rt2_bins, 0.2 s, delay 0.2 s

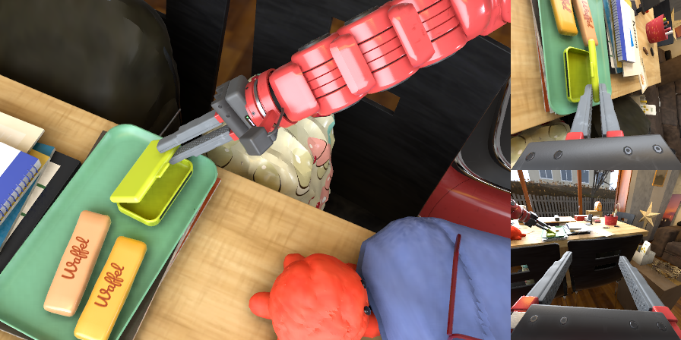R 645 59 180, 44 89 -11, 89 -45 -6, 80. L 588 691 79, 71 35 -61, 67 -7 74, 10. Camera 335 1085 792, 17 -49 -86, -92 -38 3

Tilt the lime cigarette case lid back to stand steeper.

0 128 128 128 128 128 128 0 132 128 131 130 148 128 231
